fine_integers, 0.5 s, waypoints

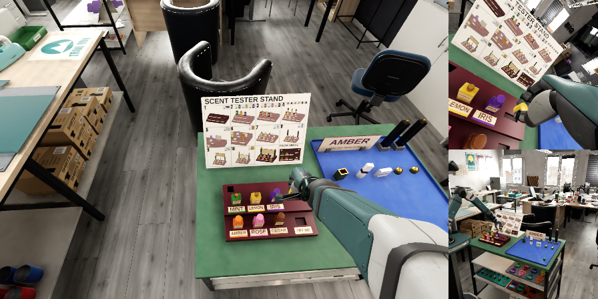R 181 544 150, 1 0 -100, 24 97 0, 11, tips 14 35 124, 21 60 125, 3 61 125. Base. Head 87 53. Camera -56 247 776, 3 61 -80, 100 -5 0
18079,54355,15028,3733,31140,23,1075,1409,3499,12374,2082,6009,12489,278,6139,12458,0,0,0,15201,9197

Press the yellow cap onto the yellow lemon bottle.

7679,56334,14901,823,31404,-90,33,1836,6287,11130,2025,4163,11686,419,5161,12053,-17,2,0,15196,9196
